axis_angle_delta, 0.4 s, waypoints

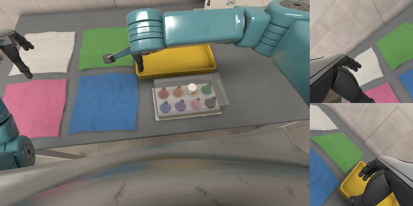R 460 -6 147, 0 0 -100, 100 4 0, 53, tips 15 13 124, 21 81 125, 4 81 125. L 482 331 182, 0 0 -100, -98 -19 0, 96, tips 15 12 123, 21 -106 124, 4 -106 125. Base. Head -9 66. Camera 118 -8 547, 40 -6 -91, -15 -99 0

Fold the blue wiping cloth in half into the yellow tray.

right position: 0.0 -0.1 0.0; rotation: 0.86 -0.51 -0.05 0.1; gripper: 5.4; thumb: 0.0 0.1 0.0; index: 0.0 0.0 0.0; middle: 0.0 0.0 0.0
left position: -0.1 -0.1 0.0; rotation: 0.55 -0.83 -0.13 0.1
base: 2.1 6.3 -2.0
head: -0.1 0.0
